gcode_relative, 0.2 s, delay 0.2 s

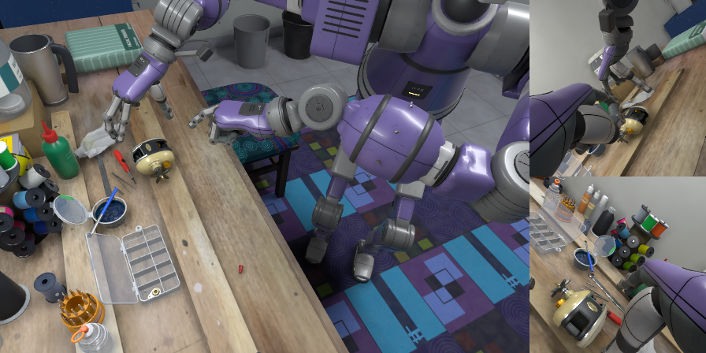R 375 -515 90, 7 -5 -100, 90 -44 9, 96, tips 15 -13 123, 24 104 125, 7 106 125, -10 40 66. L 382 -342 105, 10 -40 -91, -10 91 -41, 0, tips 33 -78 94, 29 -110 121, 6 -40 64, -10 -38 59. Camera 821 -124 579, -63 -18 -75, -34 94 6

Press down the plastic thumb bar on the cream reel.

T1 G91 G1 X-6.4 Y-0.1 Z13.0 A0.0 B0.0 C0.0 S95.7
T2 G91 G1 X0.0 Y9.6 Z6.3
